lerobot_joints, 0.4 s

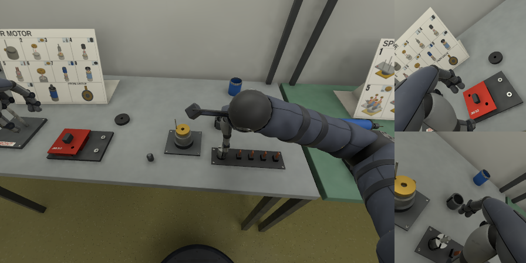R joints 66 32 -65 129 41 -111 81, 456 -86 125, 0 0 -100, 100 -8 0, 94, tips 15 -8 124, 24 99 126, 6 102 125, -10 40 66, -22 39 60. L joints 77 97 -59 120 85 -71 26, 435 431 222, 0 -1 -100, -100 0 0, 56, tips 15 -11 124, 24 -82 126, 7 -82 125, -10 -41 66, -21 -39 59. Torso joints 671. Base. Head 0 50. Camera 127 0 528, 64 0 -76, 0 -100 0
{"right_j1.pos": 65.6, "right_j2.pos": 31.6, "right_j3.pos": -65.1, "right_j4.pos": 129.5, "right_j5.pos": 40.8, "right_j6.pos": -110.7, "right_j7.pos": 81.2, "right_grip.pos": 98, "right_thumb_x.pos": 15.2, "right_thumb_y.pos": -8.4, "right_thumb_z.pos": 123.9, "right_index_x.pos": 23.9, "right_index_y.pos": 98.7, "right_index_z.pos": 125.5, "right_middle_x.pos": 5.9, "right_middle_y.pos": 102.1, "right_middle_z.pos": 125.4, "right_ring_x.pos": -9.8, "right_ring_y.pos": 39.9, "right_ring_z.pos": 65.9, "right_little_x.pos": -21.6, "right_little_y.pos": 38.8, "right_little_z.pos": 60.2, "left_j1.pos": 76.5, "left_j2.pos": 96.9, "left_j3.pos": -59.0, "left_j4.pos": 119.9, "left_j5.pos": 85.1, "left_j6.pos": -70.6, "left_j7.pos": 25.9, "left_grip.pos": 58, "left_thumb_x.pos": 15.2, "left_thumb_y.pos": -11.2, "left_thumb_z.pos": 124.4, "left_index_x.pos": 23.8, "left_index_y.pos": -81.8, "left_index_z.pos": 125.6, "left_middle_x.pos": 6.5, "left_middle_y.pos": -81.8, "left_middle_z.pos": 125.4, "left_ring_x.pos": -10.2, "left_ring_y.pos": -40.6, "left_ring_z.pos": 66.3, "left_little_x.pos": -21.1, "left_little_y.pos": -38.8, "left_little_z.pos": 59.5, "t1.pos": 670.8, "forward.pos": 0.0, "left.pos": 0.0, "turn_left.pos": 0.0, "pan.pos": -0.2, "tilt.pos": 49.9}

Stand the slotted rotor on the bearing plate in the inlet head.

{"right_j1.pos": 67.3, "right_j2.pos": 33.0, "right_j3.pos": -69.4, "right_j4.pos": 129.5, "right_j5.pos": 41.0, "right_j6.pos": -107.7, "right_j7.pos": 83.7, "right_grip.pos": 58, "right_thumb_x.pos": 15.1, "right_thumb_y.pos": 12.5, "right_thumb_z.pos": 124.3, "right_index_x.pos": 23.9, "right_index_y.pos": 78.6, "right_index_z.pos": 125.3, "right_middle_x.pos": 5.8, "right_middle_y.pos": 82.0, "right_middle_z.pos": 125.3, "right_ring_x.pos": -9.9, "right_ring_y.pos": 39.9, "right_ring_z.pos": 65.8, "right_little_x.pos": -21.4, "right_little_y.pos": 38.8, "right_little_z.pos": 60.1, "left_j1.pos": 76.4, "left_j2.pos": 97.0, "left_j3.pos": -59.2, "left_j4.pos": 120.0, "left_j5.pos": 85.0, "left_j6.pos": -70.3, "left_j7.pos": 25.9, "left_grip.pos": 58, "left_thumb_x.pos": 15.2, "left_thumb_y.pos": -11.3, "left_thumb_z.pos": 124.4, "left_index_x.pos": 23.8, "left_index_y.pos": -82.0, "left_index_z.pos": 125.6, "left_middle_x.pos": 6.6, "left_middle_y.pos": -82.0, "left_middle_z.pos": 125.4, "left_ring_x.pos": -10.3, "left_ring_y.pos": -40.6, "left_ring_z.pos": 65.9, "left_little_x.pos": -21.1, "left_little_y.pos": -38.9, "left_little_z.pos": 59.0, "t1.pos": 672.3, "forward.pos": -0.1, "left.pos": 0.0, "turn_left.pos": 0.0, "pan.pos": -0.2, "tilt.pos": 49.9}
